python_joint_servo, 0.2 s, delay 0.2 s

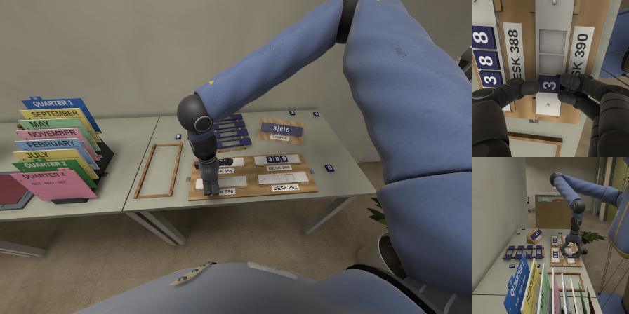R joints 107 6 -109 129 -69 -2 26, 481 99 25, 8 1 -100, -99 -8 -8, 29, tips 0 -28 159, 15 24 160, -15 24 160. Torso joints 574. Base. Head 1 50. Camera 133 -1 605, 64 1 -76, 1 -100 0
arm.servo_j([1.864, 0.109, -1.896, 2.259, -1.199, -0.030, 0.462])
arm.gripper.move(0.029)
arm.move_thumb(0.000, -0.028, 0.159)
arm.move_index(0.015, 0.024, 0.160)
arm.move_middle(-0.015, 0.024, 0.160)
torso.move(0.574)
base.move(0.000, 0.000, 0.000)
head.move(0.011, 0.866)

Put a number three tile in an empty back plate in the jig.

arm.servo_j([1.873, 0.111, -1.887, 2.261, -1.202, -0.018, 0.463])
arm.gripper.move(0.037)
arm.move_thumb(0.000, -0.033, 0.159)
arm.move_index(0.015, 0.029, 0.160)
arm.move_middle(-0.015, 0.029, 0.160)
